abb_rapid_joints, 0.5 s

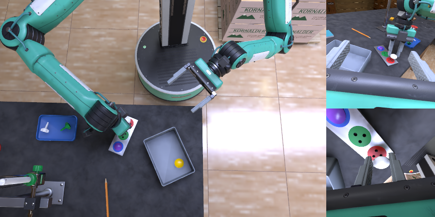R joints 65 59 -70 102 -92 88 98, 555 -320 49, -9 17 -98, -84 -54 -2, 30. L joints 33 18 -48 122 -148 43 10, 526 -104 197, 50 -86 -13, -86 -50 0, 110. Torso joints 630. Camera 742 -201 933, -24 4 -97, 14 99 0
T_ROB_R: MoveAbsJ [65.5,58.7,-70.2,101.9,-92.1,88.4,98.4], vmax, fine, tool0;
T_ROB_R: g_MoveTo 30.1;
T_ROB_L: MoveAbsJ [33.3,18.1,-48.0,122.5,-147.5,43.3,10.2], vmax, fine, tool0;
T_ROB_L: g_MoveTo 110.0;
Set_torso [629.7];

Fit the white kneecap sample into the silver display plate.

T_ROB_R: MoveAbsJ [64.8,58.0,-71.0,101.5,-93.9,87.8,101.1], vmax, fine, tool0;
T_ROB_R: g_MoveTo 24.8;
